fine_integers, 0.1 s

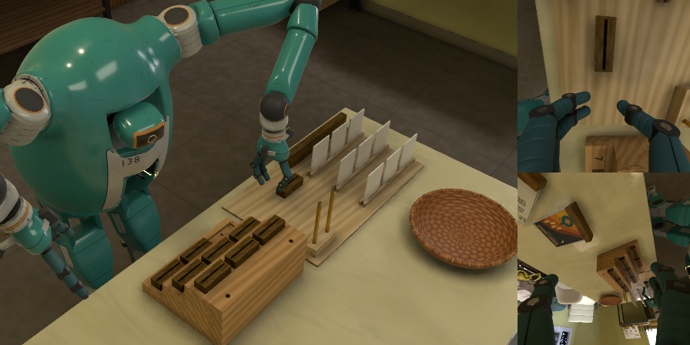R 379 -391 1094, 22 42 -88, -89 45 -1, 126, tips 0 -75 146, 12 74 147, -12 74 147. L 336 271 836, 6 0 -100, 100 -1 6, 37, tips 0 27 145, 12 -27 146, -12 -27 147. Base. Camera 1138 -867 2025, -46 62 -64, 77 63 5
37919,-39091,109393,-14176,22889,3479,12610,0,-7494,14556,1151,7368,14672,-1152,7370,14671,33576,27085,83624,22077,21776,586,3689,0,2743,14548,1152,-2662,14630,-1152,-2650,14657,0,0,0

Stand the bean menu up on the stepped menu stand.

37908,-39074,109411,-14182,22887,3471,12610,0,-7487,14559,1151,7360,14675,-1152,7360,14675,33756,31937,82781,22244,21976,320,3662,0,2752,14545,1152,-2633,14623,-1151,-2621,14650,4,0,0
